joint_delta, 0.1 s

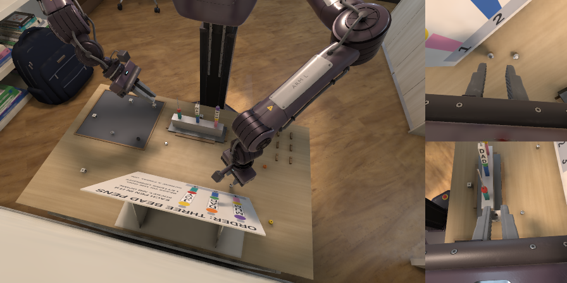R joints 91 75 -118 121 -37 21 -137, 366 -145 248, -3 70 -71, 100 4 0, 13. L joints 86 30 -117 75 -59 4 -86, 538 191 131, 0 -2 -100, -69 -72 1, 28. Torso joints 736. Base. Camera 799 142 786, -50 -7 -86, -22 97 5

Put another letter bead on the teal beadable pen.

R510480508563514449566487 L481473497451499500520500 B500500500
